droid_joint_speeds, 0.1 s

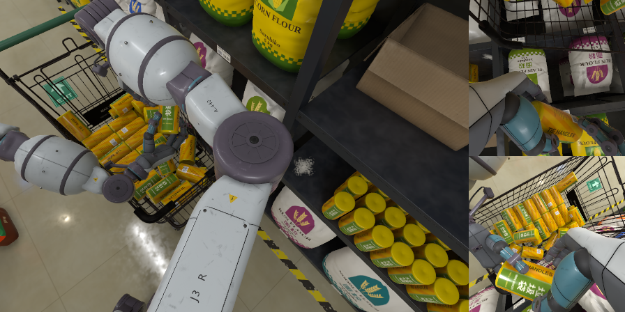R joints 105 0 -89 74 80 -89 -23, 695 188 1094, 21 -61 -76, 0 78 -63, 77, tips 22 9 153, 30 106 154, 6 107 154. L joints 80 50 -108 122 -46 -73 -43, 665 151 1042, 81 9 58, -55 43 71, 51, tips 22 -21 153, 30 -92 154, 6 -92 154. Torso joints 528. Base. Camera 349 -226 1675, 42 19 -89, 44 -90 2

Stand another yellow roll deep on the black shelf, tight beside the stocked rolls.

[-0.08, 0.10, -0.04, 0.07, -0.07, 0.06, -0.03, 0.34, 0.000, 0.000, 0.000, 0.000, 0.010, 0.000, 0.000, 0.011, 0.000, 0.00, 0.00, 0.00, 0.00, 0.00, 0.00, 0.00, 0.69, 0.000, 0.000, 0.000, 0.000, 0.000, 0.000, 0.000, 0.000, 0.000, 0.000, 0.000, 0.000, 0.00]
